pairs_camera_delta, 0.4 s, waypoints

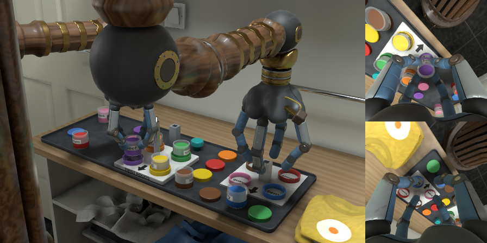R 189 83 950, -1 92 39, -86 -21 46, 62, tips 0 -41 179, 41 0 179, 0 41 179, -41 0 179. L -131 49 1124, -1 92 39, -58 31 -75, 40, tips 0 30 178, 30 0 178, 0 -30 178, -30 0 178. Base. Camera 571, 1 -92 -39

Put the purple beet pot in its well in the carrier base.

R: position x=+0 y=+0 z=+0 index index_x=+0 index_y=+0 index_z=+0 middle middle_x=+0 middle_y=+0 middle_z=+0 ring ring_x=+0 ring_y=+0 ring_z=+0 | L: position x=+0 y=+19 z=+8 rotation rx=+0.3 ry=-0.2 rz=-0.3 grip=-15 thumb thumb_x=+0 thumb_y=-13 thumb_z=-6 index index_x=-19 index_y=+0 index_z=-9 middle middle_x=+0 middle_y=+20 middle_z=-10 ring ring_x=+20 ring_y=+0 ring_z=-10
